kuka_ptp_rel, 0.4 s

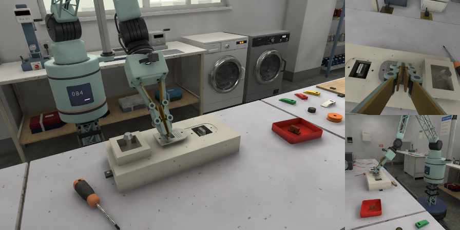R joints -17 43 119 29 -24 -13, 878 197 107, 64 0 -77, 0 -100 0, 5. Torso joints 146. Camera 1455 -29 461, -82 36 -45, 43 90 -5

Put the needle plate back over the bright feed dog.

PTP_REL {A1 -4.20, A2 -0.25, A3 -2.27, A4 10.14, A5 1.28, A6 -6.68}
GRIP(0.2)
